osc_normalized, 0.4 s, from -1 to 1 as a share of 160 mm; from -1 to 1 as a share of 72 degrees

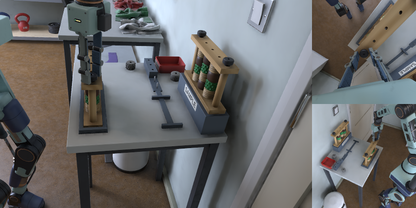R 471 -34 190, -1 0 -100, 20 98 0, 39. Camera 726 -631 541, -9 82 -57, 98 19 11

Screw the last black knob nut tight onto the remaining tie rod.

[-0.002, 0.000, -0.001, 0.002, 0.000, 0.688, 0.43]
